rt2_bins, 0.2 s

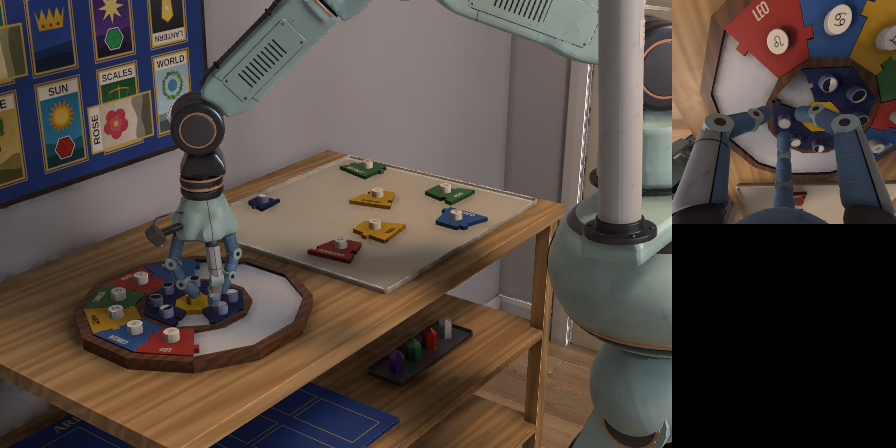R 440 427 64, 0 -1 -100, 85 -52 0, 30, tips 0 -23 146, 20 11 146, -20 12 146. Base. Camera -548 1356 707, 58 -72 -37, -78 -62 -1

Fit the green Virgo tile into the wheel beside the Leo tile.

0 130 83 128 128 128 128 200 128 128 128 128 128 128 128 128 128 128 128 128
